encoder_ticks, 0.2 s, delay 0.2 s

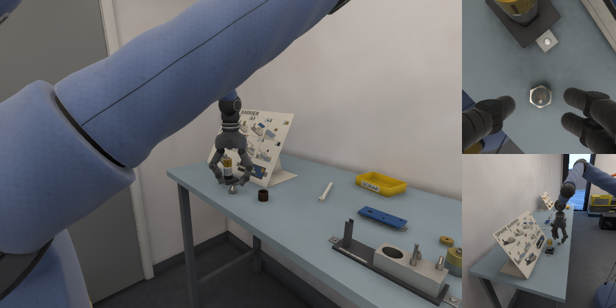R joints 124 15 -115 109 -65 26 -131, 678 39 55, -1 0 -100, 68 -73 -1, 52, tips 0 -38 177, 15 36 178, -15 37 178. Torso joints 533. Base. Camera 141 -574 389, 63 72 -28, 74 -67 -3
3457,2223,739,3288,1309,2348,558,52,0,-38,177,15,36,178,-15,37,178,533,0,0,2048

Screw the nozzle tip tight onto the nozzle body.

3455,2220,737,3288,1309,2341,559,43,0,-33,177,15,31,178,-15,33,178,533,0,0,2048
